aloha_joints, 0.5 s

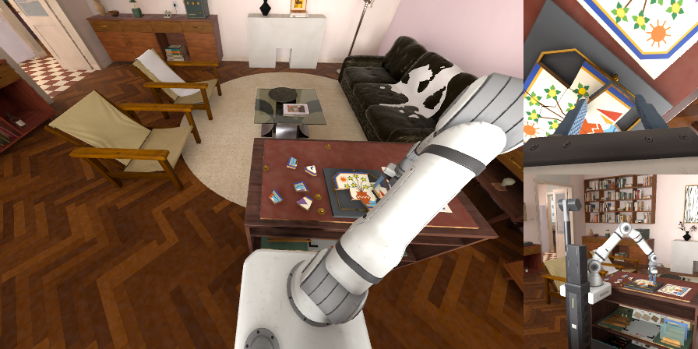R joints 43 36 105 0 39 2, 444 -363 892, 0 0 -100, -71 -70 0, 72. Torso joints 505. Base. Head 3 52. Camera -1 154 1530, 62 3 -78, 5 -100 0
[0.758, 0.625, 1.829, 0.002, 0.689, 0.031, 0.65, 0.505, 0.000, 0.000, 0.000, 0.052, 0.900]

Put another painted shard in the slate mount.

[0.755, 0.651, 1.830, 0.003, 0.662, 0.034, 0.62, 0.505, 0.000, 0.000, 0.000, 0.052, 0.899]
